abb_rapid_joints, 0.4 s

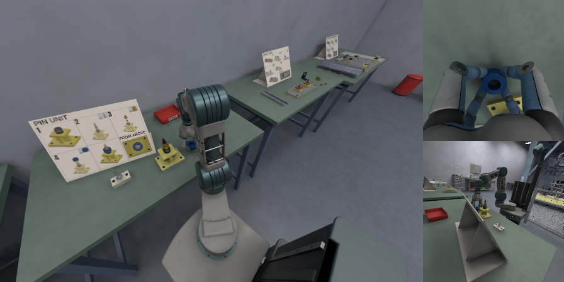R joints 41 -18 1 125 -1 55 -129, 453 -224 29, 0 1 -100, -27 96 1, 44, tips 0 -30 156, 32 0 157, 0 33 157, -31 0 156. Torso joints 514. Base. Camera -5 104 628, 47 -51 -72, -74 -68 0
MoveAbsJ [41.3,-17.7,0.6,125.0,-0.5,54.6,-128.8], vmax, fine, tool0;
g_MoveTo 43.8;
Set_thumb [0.0,-30.3,155.5];
Set_index [31.7,0.0,156.8];
Set_middle [0.0,32.5,157.0];
Set_ring [-30.8,0.0,156.4];
Set_torso [514.2];
Set_base [0.0,0.0,0.0];

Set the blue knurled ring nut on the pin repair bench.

MoveAbsJ [41.2,-17.8,1.5,126.2,-0.2,52.2,-128.7], vmax, fine, tool0;
g_MoveTo 56.5;
Set_thumb [0.0,-38.0,156.5];
Set_index [39.5,0.0,157.3];
Set_middle [0.0,39.6,157.4];
Set_ring [-38.9,0.0,157.5];
